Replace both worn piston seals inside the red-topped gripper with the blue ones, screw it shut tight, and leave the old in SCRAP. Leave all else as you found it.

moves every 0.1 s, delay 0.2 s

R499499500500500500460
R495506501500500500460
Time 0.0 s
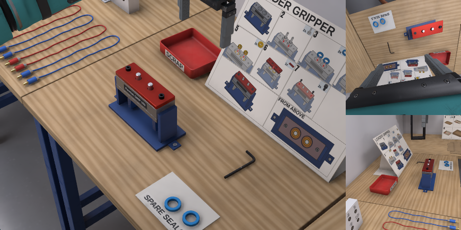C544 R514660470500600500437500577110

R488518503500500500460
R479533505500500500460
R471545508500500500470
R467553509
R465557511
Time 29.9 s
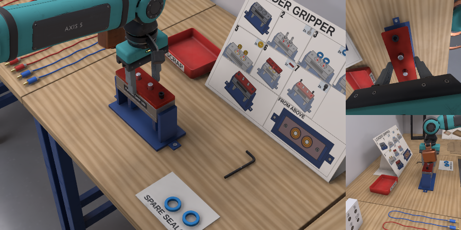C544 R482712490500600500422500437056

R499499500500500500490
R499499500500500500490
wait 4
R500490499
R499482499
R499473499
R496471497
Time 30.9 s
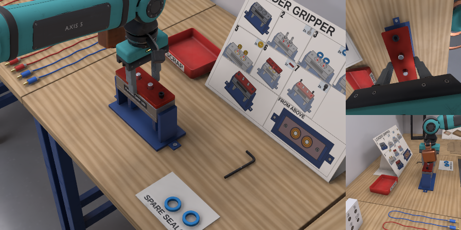C544 R482711490500600500422500437056

R486473490
R472479483
R457494479
R449511483
R450531495
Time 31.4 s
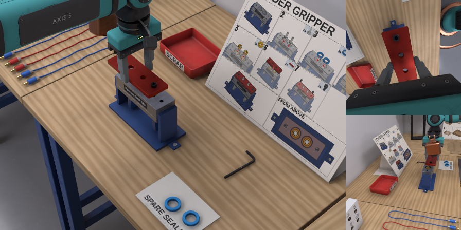C544 R474700485500600500422500437056

R455544507
R459551516
R461553519
R462551519
R465549517
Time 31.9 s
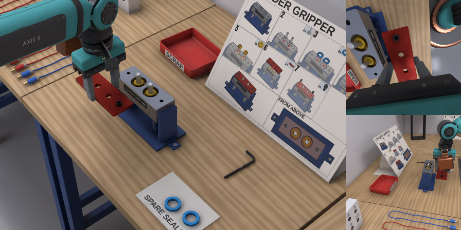C544 R456716487500600500422500437056

R474544512
R485537507
R495527503
R498517500
R499508500
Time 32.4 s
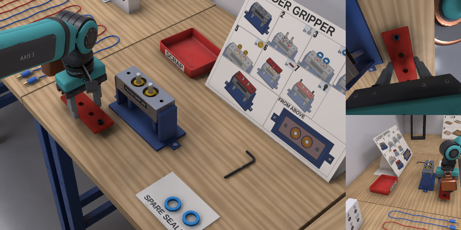C544 R445736492500600500422500437056

hold
hold
hold
R500499499500500500514
hold
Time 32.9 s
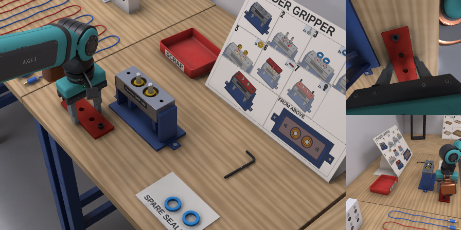C544 R444740493500600500422500437056

hold
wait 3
R500488499
R500476499
R502462500
R504455500
